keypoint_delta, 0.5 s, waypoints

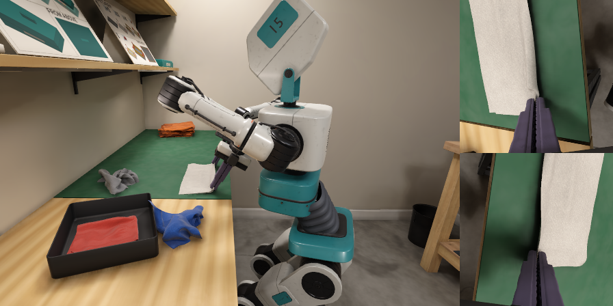R -62 416 1154, -47 88 -10, -88 -48 -4, 2. L -49 416 885, -48 88 5, 88 48 4, 2. Base. Camera 443, 1 31 95, 100 -2 0

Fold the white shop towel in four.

R503503500511506501490494500 L503503500497498500505502501 B500500500
